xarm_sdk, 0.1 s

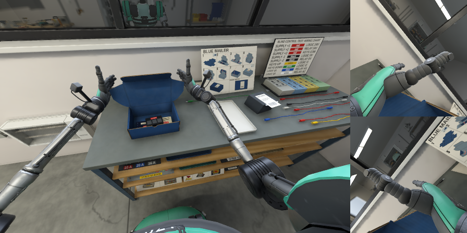R 678 -121 198, 44 90 0, 90 -44 0, 96, tips 123 19 41, 25 133 108, 4 139 114, -17 145 98, -39 124 84. L 667 126 197, 49 -87 -1, -87 -49 -1, 96, tips 123 -19 41, 25 -132 108, 4 -139 114, -17 -145 98, -39 -124 85. Base. Head -12 41. Camera 117 -17 496, 68 -15 -72, -20 -98 2
right.set_servo_cartesian([677.5, -121.5, 197.5, -166.1, -89.8, 49.7])
right.set_gripper_position(850)
right.move_thumb(122.9, 18.7, 41.0)
right.move_index(24.7, 133.0, 108.3)
right.move_middle(3.8, 139.2, 114.1)
right.move_ring(-17.4, 145.1, 97.6)
right.move_little(-38.7, 123.7, 84.4)
left.set_servo_cartesian([666.5, 126.5, 197.3, -143.3, -89.2, -97.4])
left.set_gripper_position(850)
left.move_thumb(123.3, -18.6, 41.2)
left.move_index(24.6, -132.3, 108.4)
left.move_middle(4.4, -139.3, 114.2)
left.move_ring(-17.4, -144.6, 97.9)
left.move_little(-38.7, -123.8, 84.5)
base.move(0.0, 0.0, 0.0)
head.move(-11.5, 41.3)

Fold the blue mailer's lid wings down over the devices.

right.set_servo_cartesian([676.7, -121.2, 196.8, -170.4, -89.7, 53.8])
right.move_thumb(123.2, 18.5, 41.5)
right.move_index(24.6, 132.3, 108.8)
right.move_middle(3.8, 139.2, 114.2)
right.move_ring(-17.7, 147.1, 94.4)
right.move_little(-38.7, 123.8, 83.9)
left.set_servo_cartesian([665.8, 126.5, 198.1, -148.4, -89.1, -92.2])
left.move_thumb(123.5, -18.5, 41.3)
left.move_index(24.6, -132.4, 108.3)
left.move_middle(4.1, -138.5, 114.4)
left.move_ring(-17.4, -144.6, 98.0)
left.move_little(-38.7, -124.4, 84.0)
base.move(-0.1, 0.0, 0.0)
